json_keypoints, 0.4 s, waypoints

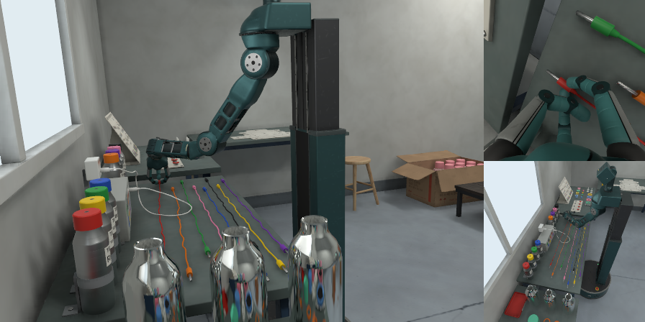R 424 -477 29, -3 -45 -89, 5 89 -45, 21, tips 0 30 106, 11 7 151, -12 7 151. Base. Camera 497 1277 447, -25 -95 -20, -96 26 -5
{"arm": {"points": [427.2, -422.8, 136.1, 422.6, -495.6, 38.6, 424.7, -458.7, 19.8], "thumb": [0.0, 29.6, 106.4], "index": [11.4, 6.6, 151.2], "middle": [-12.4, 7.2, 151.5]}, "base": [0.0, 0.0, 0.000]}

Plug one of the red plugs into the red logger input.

{"arm": {"points": [427.0, -422.6, 242.1, 422.9, -488.7, 141.2, 424.2, -465.4, 129.2], "thumb": [0.0, 29.4, 106.1], "index": [-3.4, -1.3, 142.3], "middle": [3.1, -1.5, 142.0]}}
